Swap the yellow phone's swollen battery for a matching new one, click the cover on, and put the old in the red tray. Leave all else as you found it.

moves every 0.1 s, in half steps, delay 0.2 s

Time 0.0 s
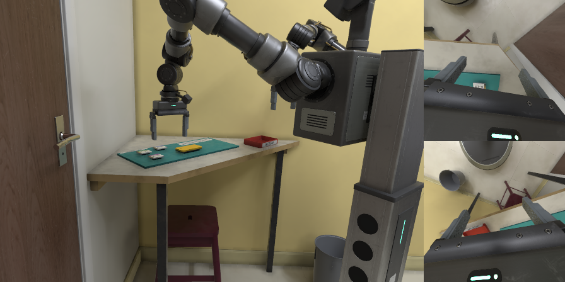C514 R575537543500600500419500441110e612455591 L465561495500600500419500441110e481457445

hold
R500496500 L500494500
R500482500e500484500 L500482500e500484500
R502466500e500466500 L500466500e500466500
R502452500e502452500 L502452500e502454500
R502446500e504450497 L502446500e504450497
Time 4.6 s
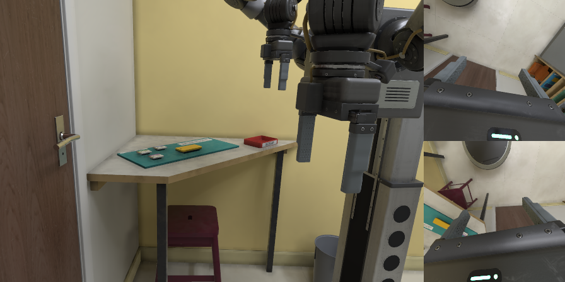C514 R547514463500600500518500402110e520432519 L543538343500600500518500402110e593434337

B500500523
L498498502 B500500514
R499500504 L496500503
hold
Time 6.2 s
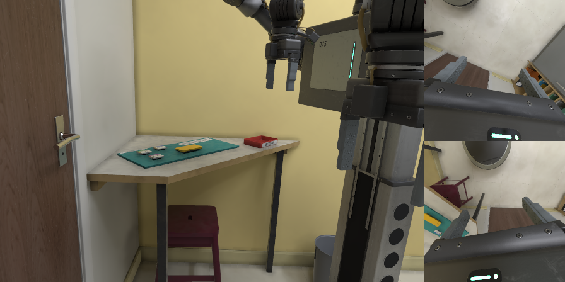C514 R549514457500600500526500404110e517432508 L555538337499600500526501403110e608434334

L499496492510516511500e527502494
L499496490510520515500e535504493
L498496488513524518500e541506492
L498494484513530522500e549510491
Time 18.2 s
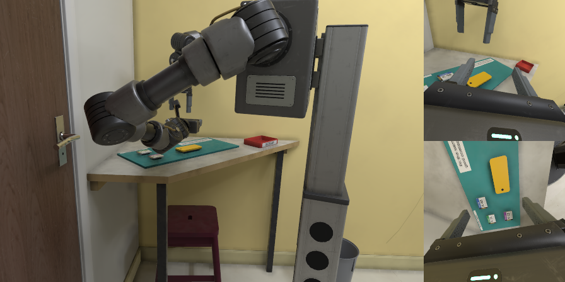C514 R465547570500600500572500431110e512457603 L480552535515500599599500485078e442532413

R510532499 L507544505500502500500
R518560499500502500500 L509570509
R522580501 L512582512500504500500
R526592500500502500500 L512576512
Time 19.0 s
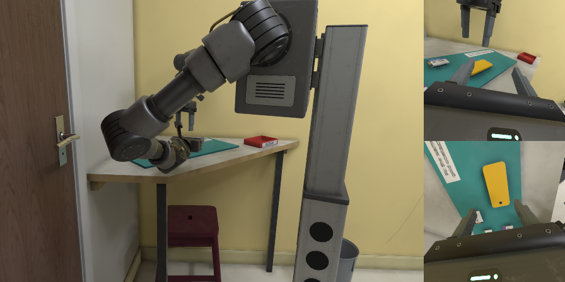C514 R471570570501600500571499430078e511470606 L482571539517500598598500483078e450543417

R514544500500502500500
R508522501
R502506500
hold
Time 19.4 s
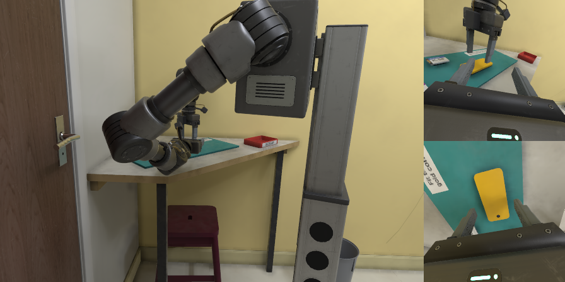C514 R475582570500600500570500429078e511480606 L482572538517500599599500483078e451544417

hold
hold
R500516500
R500532500
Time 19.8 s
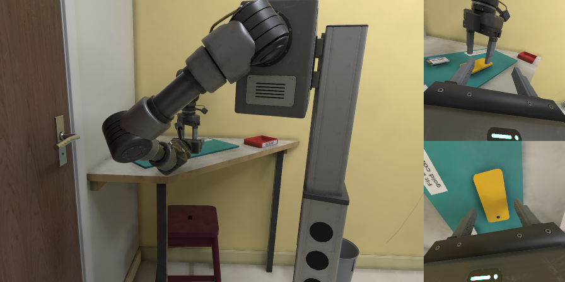C514 R475582569500600500570500429078e511480606 L482572538517500599599500483078e451544417

R500538500
R500532500
R500518500500500502500
hold
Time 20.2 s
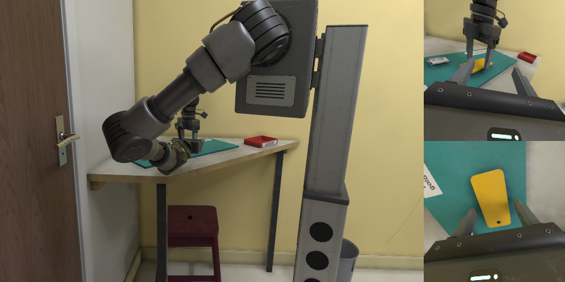C514 R475588569500600500570500429078e510484606 L482572538517500599599500483078e451543417

hold
R500500500500500500460
R500500500500500500460
R500500500500500500460
hold
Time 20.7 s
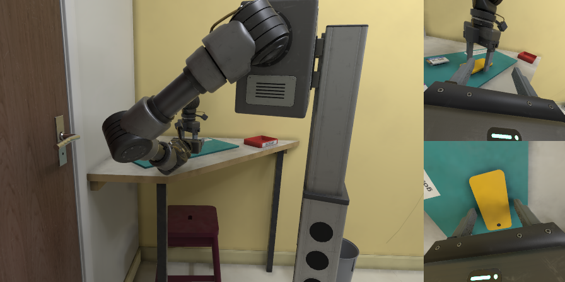C514 R475590570500600500570500429078e510486606 L482572538517500599599500483078e451543417

R500500498500500500460
R500500498500500500490
R500500500500500500490
R500500500500500500490
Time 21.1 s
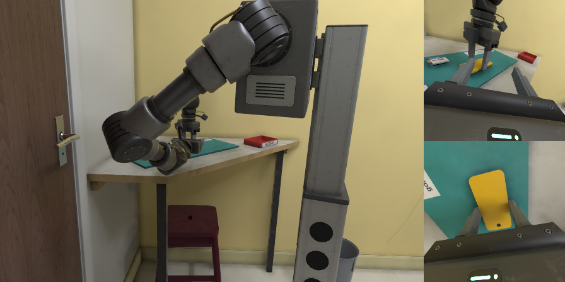C514 R475590569500600500570500429057e510486606 L482572538517500599599500483078e451543417

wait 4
R500488500
R502476500500498500500
R502470502500492500500
R507470503500486500500
R513464508500476500500e513468508
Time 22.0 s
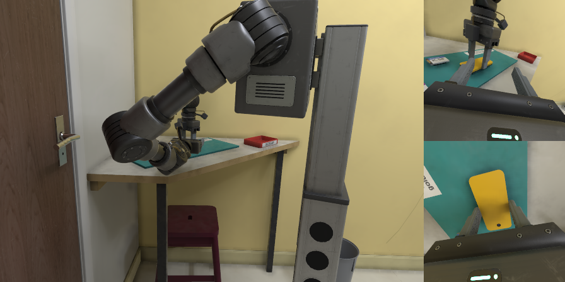C514 R475588570500600500570500429057e510484606 L482572538517500599599500483078e451543417

R518458512500468500500e518464510
R522460515500466500500e527466516
R527462518500464500500e531468518 L500500502
R531468522500464498500 L502502516
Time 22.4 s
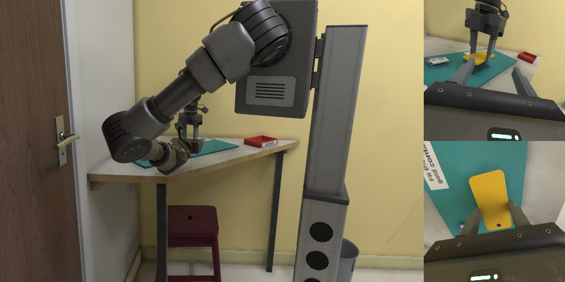C514 R477581571499600500581500441057e513478608 L482572538517500599599500483078e451544417

R534472523500464498500 L507502531
R536478525500464500500 L509504549
R536482525500468500500 L511506559
R531486520500474500500 L513508563e519504562
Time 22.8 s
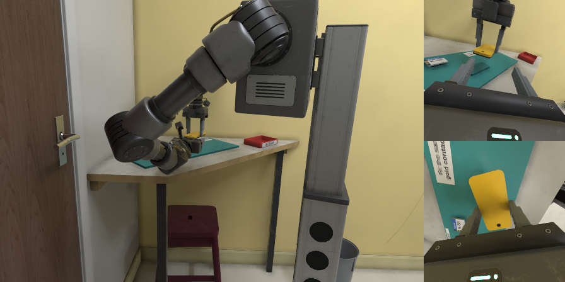C514 R483574575500600500593500463057e520473612 L483572541517500598598500483078e452544420

R522492515502482500500 L513508563
R511496506 L510506551
R502498502500498500500 L506504538500500500500
L503504520
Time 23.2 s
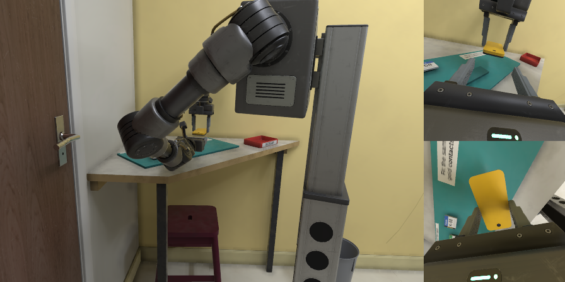C514 R489571579500600500598500482057e528471615 L485574554518500598598500482078e456545432

hold
L500500500
hold
hold
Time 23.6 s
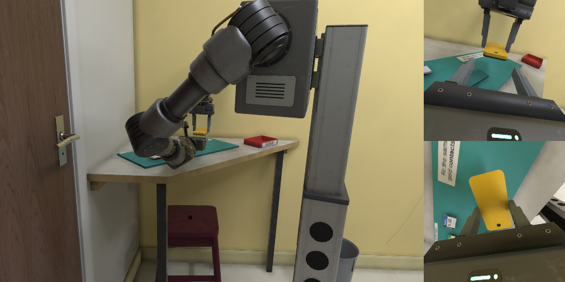C514 R490571580500600500598500482057e528471616 L486574559518500598598500482078e459546437

L502500514
L505500534
L512500557
L512500571
L513500577
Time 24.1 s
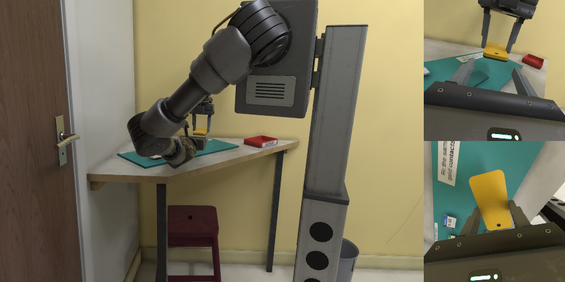C514 R490571579500600500598500482057e528471616 L487574562518500598598500482078e460546440

L513500575
L511500559
L508498539
L503500520
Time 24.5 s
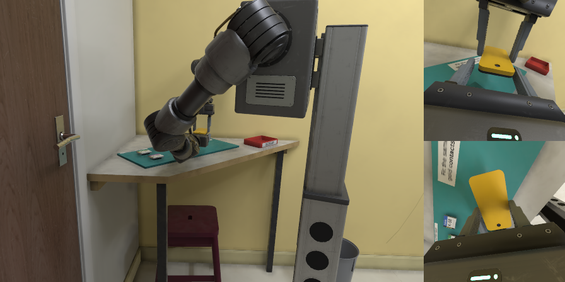C514 R490571580500600500598500482057e528471616 L489575578518500598598500482078e469546453

hold
L500500500
hold
hold
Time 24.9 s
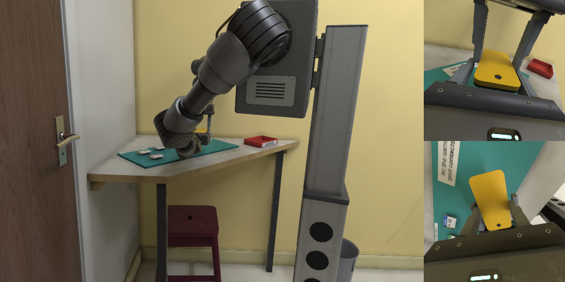C514 R490571580500600500598500482057e528471616 L490575583518500598598500482078e473545459

L502500498500500500460
L500500498500500500460
L500500498500500500460
L500498500500500500460
L500498500500500500460
L500498500500500500490
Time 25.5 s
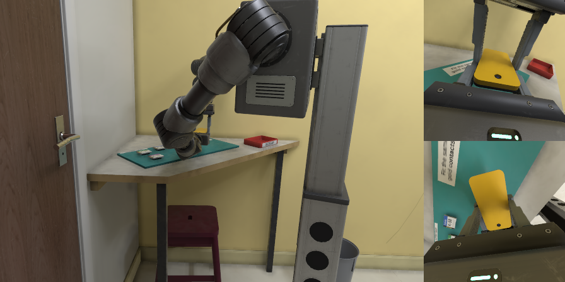C514 R490571580500600500598500482057e528471616 L490575583518500598598500482061e473545458

L500500500500500500490
L500500500500500500490
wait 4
R502494498
R502488498
R500484498
R500484500 L500498500
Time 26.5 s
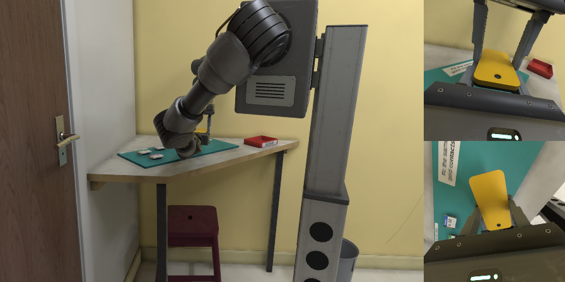C514 R490571580500600500598500482057e528471616 L490574583518500598598500482058e473545458

R500484500
R500484500
R500484500
R500484500
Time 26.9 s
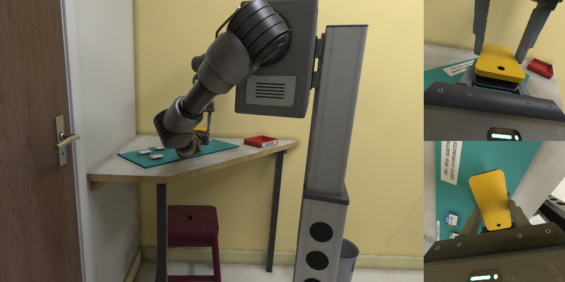C514 R490567580500600500598500482057e529469616 L490575583518500598598500482058e473545459

hold
hold
hold
R512500514
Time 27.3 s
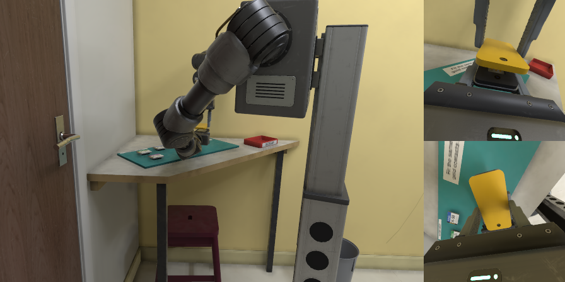C514 R490565580500600500598500482057e530468616 L490575583518500598598500482058e473545459

R527500532
R547498560e575502527
R562498578e597504530
R572502589
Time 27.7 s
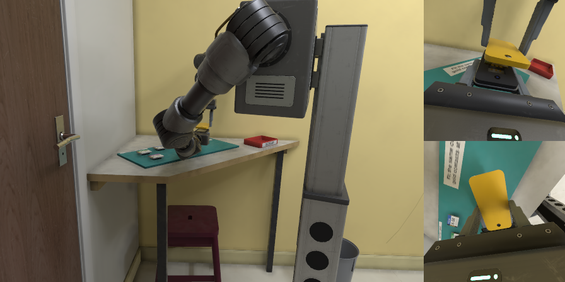C514 R493565584500600500598500483057e534468618 L490575583518500598598500482058e473545458

R572508589
R562524578
R547546562e566544510
R528574536e527550506
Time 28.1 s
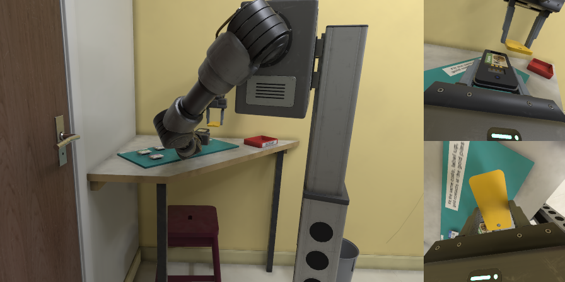C514 R507566602499600499598500482057e555471623 L490575583518500598598500482058e473545458

R511594517e494552503
R503594504e482552501 Le500504500
R498578498e484544498
R499554496
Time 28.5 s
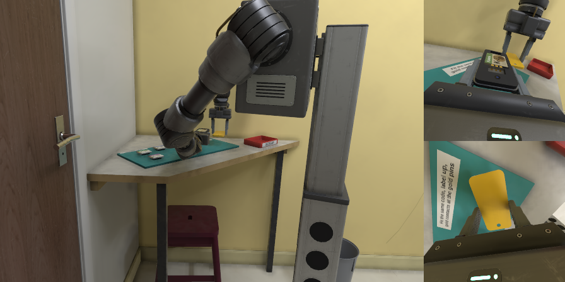C514 R512582609500600500598500483057e562481625 L490575583518500598598500482058e473545459

R500536498500500502518
R500516498
hold
hold
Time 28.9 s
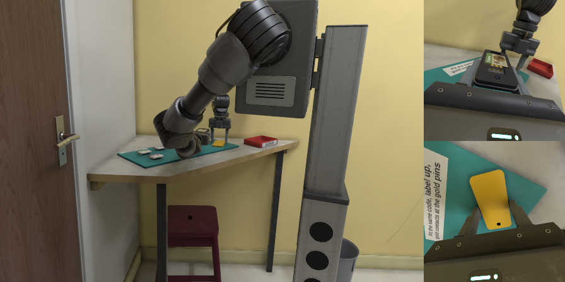C514 R512592608500600500598500482061e560487624 L490575583518500598598500482058e473545458

R500500500
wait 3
R500484498
R500468498500498500491
R498462498500492500500
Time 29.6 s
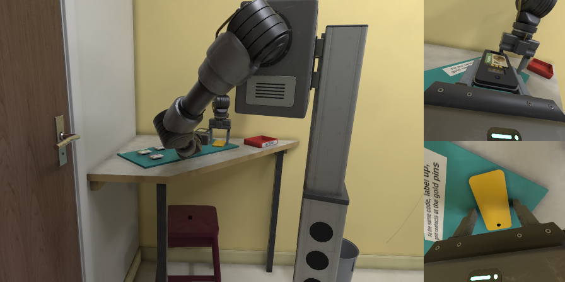C514 R512593608500600500598500483075e560488624 L490575583518500598598500482058e473545458

R500464500500482498500
R500454500500466498500
R500440498500454500500
R497434494500446500500
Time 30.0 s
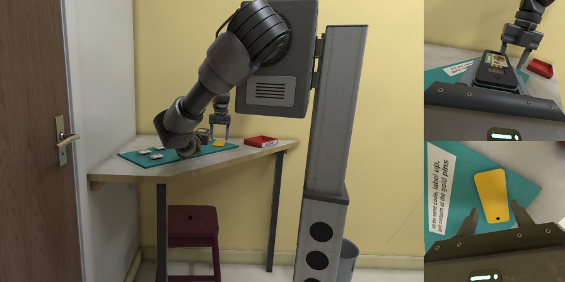C514 R512586608500600500599500489066e562485624 L490575583518500598598500482058e473545458

R495438491500442500497
R487446484502442500500
R481454479500442500500e479474497
R474466472500442498500
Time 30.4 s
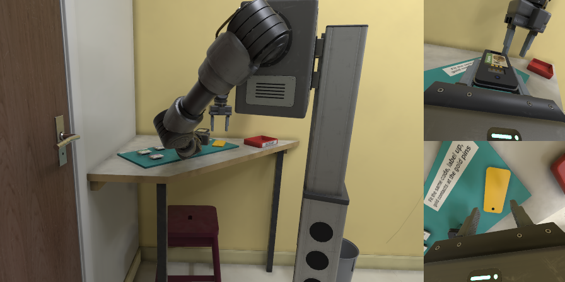C514 R511574608500600500597500524063e564481625 L490575583518500598598500482058e473545458

R471474466500442498500
R465482457500442500500
R461488453500444500500
R458496448500444500500
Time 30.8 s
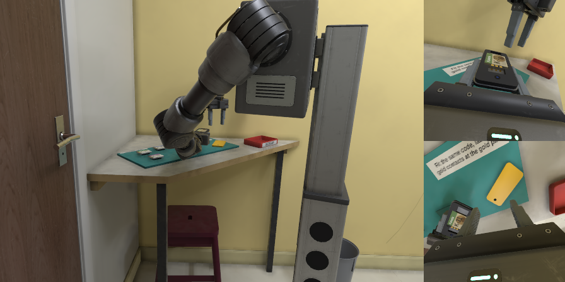C514 R507566602500600500579500562063e558477624 L490575583518500598598500482058e473545458

R453500444500444500500
R451502444500444500500
R456502448500448500500e433488482
R466500459500458500500
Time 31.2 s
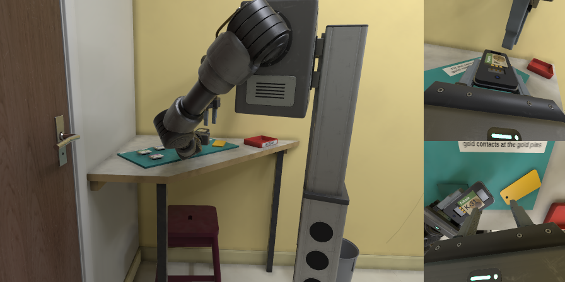C514 R498565592500600500548500588063e545475622 L490575583518500598598500482058e473545458

R476500471500470500500
R490500485498486500500
hold
hold
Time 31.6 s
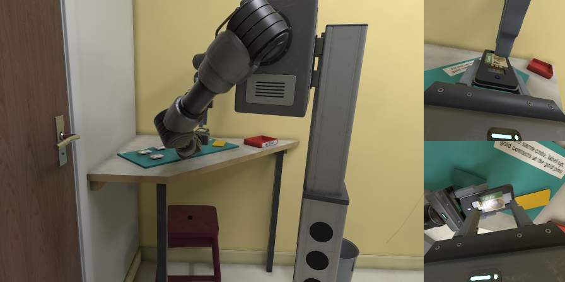C514 R491565583500600501519499598063e534473618 L490575583518500598598500482058e474545459

R500512500
R498524498
R500530498
R500526500
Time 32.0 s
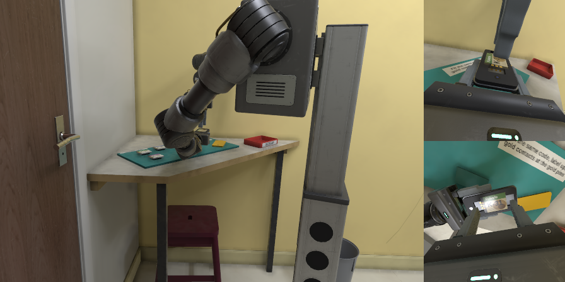C514 R490566583500600500518500598063e533474618 L490575583518500598598500482058e474545459

R500516500
hold
hold
R500498500500500500460
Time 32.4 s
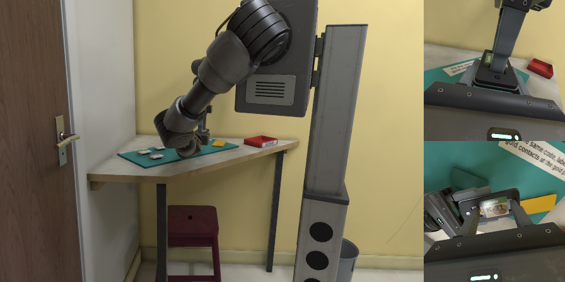C514 R490571583500600500518500598063e532477618 L490575583518500598598500482058e473545459

R500498500500500500460
R500500500500500500460
R500500500500500500490
R500500500500500500490
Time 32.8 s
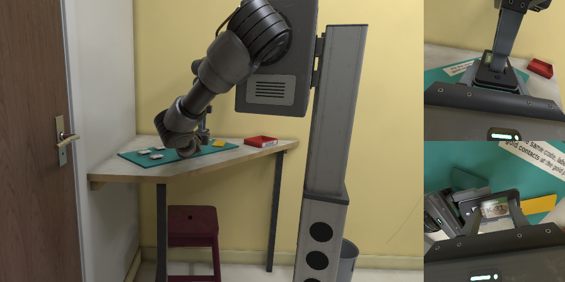C514 R490571583500600500518500598056e532477618 L490575583518500598598500482058e473545459

R500498498500500502490
hold
R500500500500500500500
R500500500
hold
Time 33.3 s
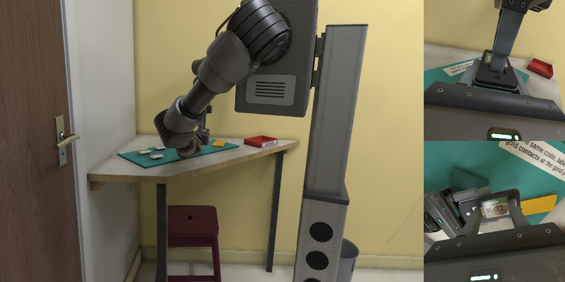C514 R490571583499600500518500598055e533477618 L490575583518500598598500482058e474545459

hold
hold
R502484500
R507472503
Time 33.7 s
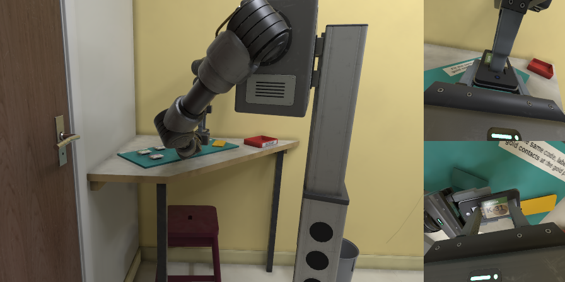C514 R490571583500600500518500598055e532477618 L490575583518500598598500482058e473545459

R529470516500506500500
R557478530500512500500
R581490545500518500500
R595500555500522498500
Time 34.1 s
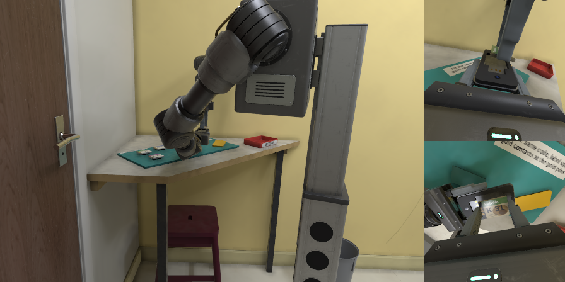C514 R493567585500600500520500598055e536475619 L490575583518500598598500482058e474545459

R599508556500522498500
R597514556500522500500
R597518554502522500500
R597522554502522500500
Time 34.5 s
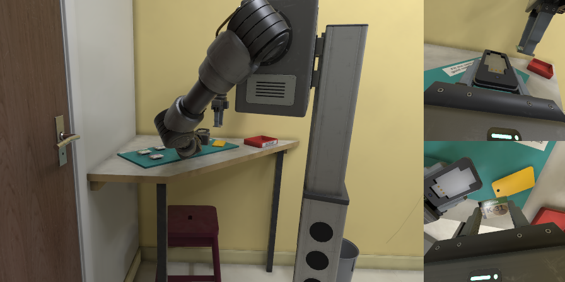C514 R512567596500600499534501594055e558477624 L490575583518500598598500482058e473545459

R597524556502522500500
R597526556500522500500
R595526555500522500500e613530469
R595526553500522498500e604522466
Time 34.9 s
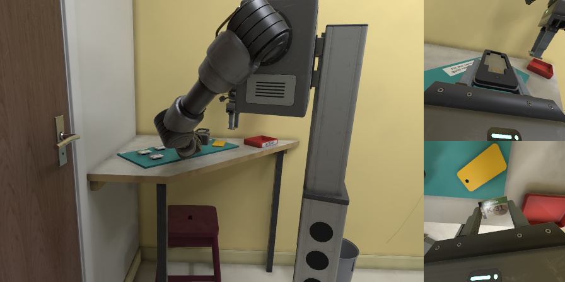C514 R532571607500600500548500587055e584483623 L490575583518500598598500482058e473545459

R595526553500522498500e594510464
R595526555502522500500e582494464
R595532555502524500500e573492463
R586538550502522500500e558500467
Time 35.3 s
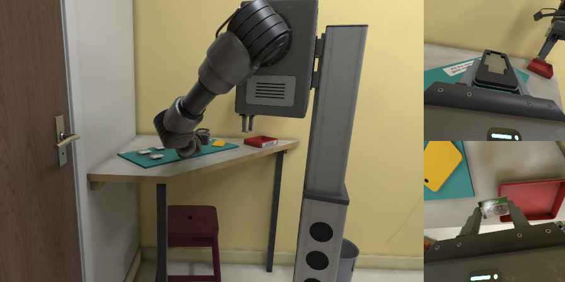C514 R551577618500600499561501579055e605487616 L490575583518500598598500482058e473545458

R562556535502514500500
R533568519502506500500
R513560508
R502540502500500500515
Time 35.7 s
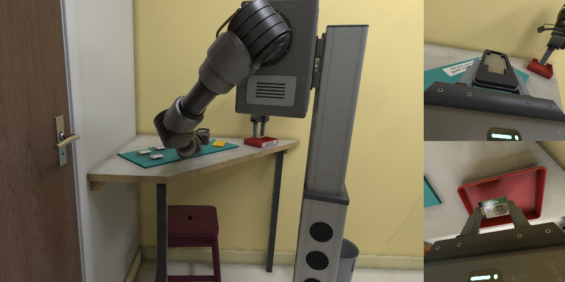C514 R567587627500600500571500570055e617487610 L491574583518500598598500482058e473545458

R500518498
R500504498
hold
hold
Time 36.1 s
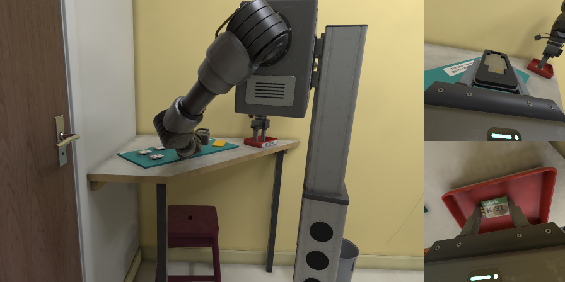C514 R568594628500600500571500570063e613487612 L490575583518500598598500482058e473545458

hold
R500500500
hold
hold
hold
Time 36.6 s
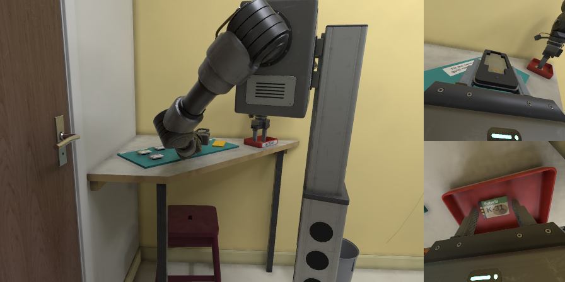C514 R568594628500600500571500570070e613487612 L490575583518500598598500482058e473545458

R500480498
R498458498500500500505
R485440494
R468434489e506498497
R436450479e472504516
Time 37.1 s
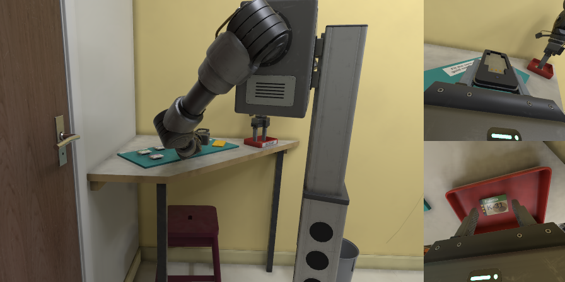C514 R568590628500600500571500570070e615487611 L490575583518500598598500482058e473545458

R407472473
R390486468
R388488466
R390484466
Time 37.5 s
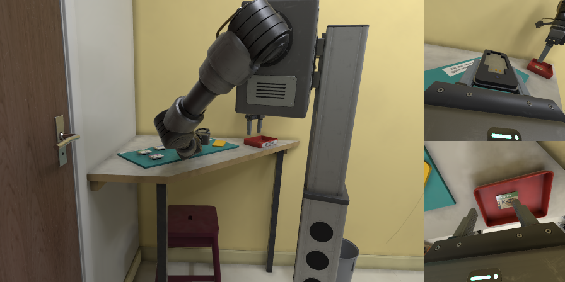C514 R556580624500600500571500570075e610487614 L491574583518500598598500482058e473545458

R392480463
R394476465
R394472467
R394468467
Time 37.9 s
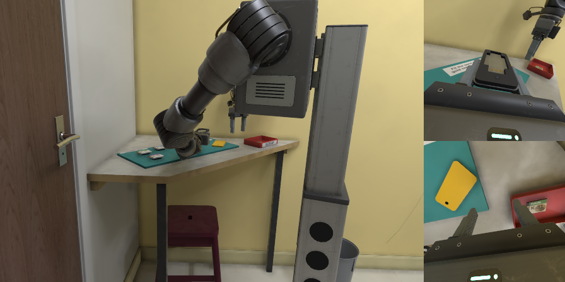C514 R534577617500600500571500570075e589485622 L490575583518500598598500482058e473545458

R394466467e392478506
R395464463e388466496
R397466461e387454490
R402472454e392458483
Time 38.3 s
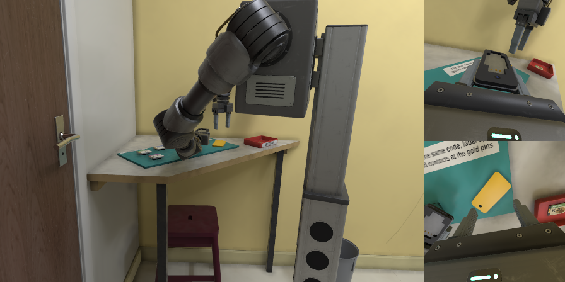C514 R512571611500600500571500570075e567483625 L490575583518500598598500482058e473545458

R401476446e394468477
R404486437e390484470
R407490433e393482463
R411498430e394476455
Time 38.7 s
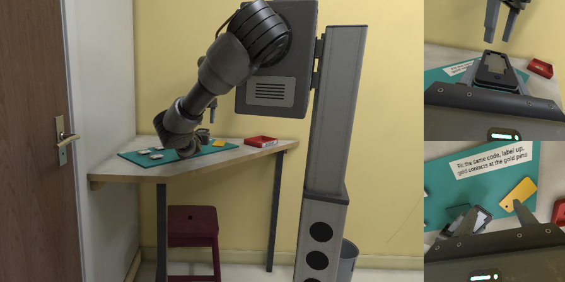C514 R492566602500600500571500570075e544475621 L490575583518500598598500482058e473546458

R411498428e397480448
R410502426e403494446
R412508426e409504443
R413512428e409508434
